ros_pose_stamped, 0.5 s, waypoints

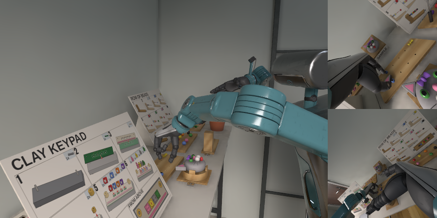R 478 -127 313, 30 95 -11, 86 -32 -39, 96, tips 15 -12 123, 21 106 124, 4 106 125. L 670 124 83, 6 1 -100, -96 28 -6, 17, tips 15 -24 124, 16 -67 125, 6 -44 73. Camera 451 915 408, 27 -95 -18, -96 -27 0
right_pose: {position: {x: 0.4778, y: -0.1270, z: 0.3127}, orientation: {x: -0.678, y: -0.312, z: -0.449, w: 0.491}}
right_gripper: {position: 0.0960}
right_thumb: {thumb_x: 0.0150, thumb_y: -0.0120, thumb_z: 0.1231}
right_index: {index_x: 0.0212, index_y: 0.1056, index_z: 0.1243}
right_middle: {middle_x: 0.0040, middle_y: 0.1063, middle_z: 0.1253}
left_pose: {position: {x: 0.6700, y: 0.1238, z: 0.0834}, orientation: {x: -0.601, y: 0.798, z: -0.015, w: 0.029}}
left_gripper: {position: 0.0169}
left_thumb: {thumb_x: 0.0154, thumb_y: -0.0235, thumb_z: 0.1240}
left_index: {index_x: 0.0159, index_y: -0.0672, index_z: 0.1247}
left_middle: {middle_x: 0.0062, middle_y: -0.0435, middle_z: 0.0729}

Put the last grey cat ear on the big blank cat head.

right_pose: {position: {x: 0.4780, y: -0.1269, z: 0.3125}, orientation: {x: -0.678, y: -0.313, z: -0.449, w: 0.491}}
left_pose: {position: {x: 0.6977, y: 0.1425, z: 0.0559}, orientation: {x: -0.762, y: 0.648, z: -0.003, w: 0.004}}
left_gripper: {position: 0.0192}
left_thumb: {thumb_x: 0.0153, thumb_y: -0.0225, thumb_z: 0.1241}
left_index: {index_x: 0.0149, index_y: -0.0702, index_z: 0.1258}
left_middle: {middle_x: 0.0062, middle_y: -0.0435, middle_z: 0.0740}
